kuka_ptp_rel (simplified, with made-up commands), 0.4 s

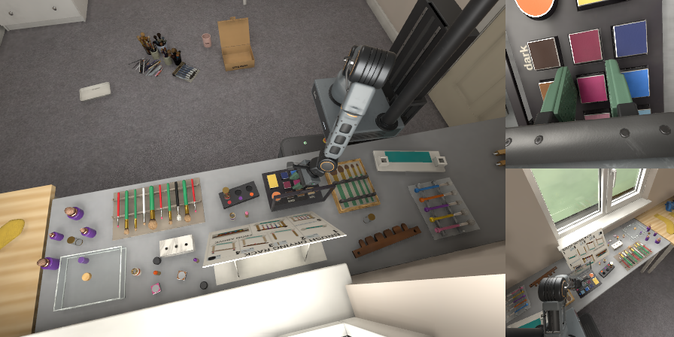R joints -61 45 119 86 -25 147, 338 335 815, 50 4 -86, 7 -100 -1, 34. Torso joints 530. Base. Camera 578 717 1804, -6 -43 -90, -99 14 1

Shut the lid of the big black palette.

PTP_REL {A1 3.17, A2 -10.66, A3 5.18, A4 -0.71, A5 8.00, A6 0.63}
